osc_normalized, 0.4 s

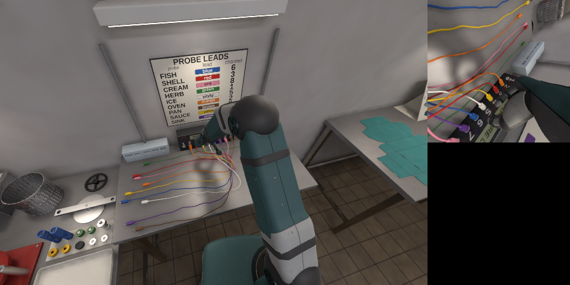R 640 199 978, 65 -38 -65, 10 90 -43, 11, tips 15 29 125, 15 66 126, 6 43 74. Base. Head 0 48. Camera 19 172 1661, 67 -1 -74, -1 -100 0

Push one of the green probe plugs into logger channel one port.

[0.152, -0.564, -0.021, 0.139, -0.126, -0.353, 0.79, 0.000, 0.000, 0.000, 0.000, 0.000, 0.000, 0.000, 0.000, 0.000, 0.000, 0.000, 0.000, 0.000, 0.000]
